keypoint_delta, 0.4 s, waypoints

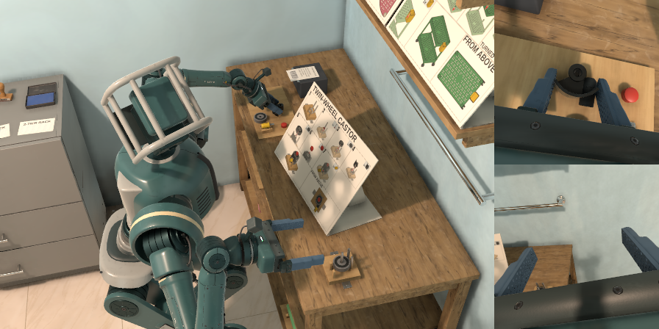R 75 1009 830, 95 17 26, 29 -13 -95, 110. L 37 1395 1804, 66 73 14, 20 1 -98, 51. Base. Camera 1436, -4 68 73, 100 5 0

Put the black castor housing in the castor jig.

R500500500 L500482499497500510501500490 B500500500
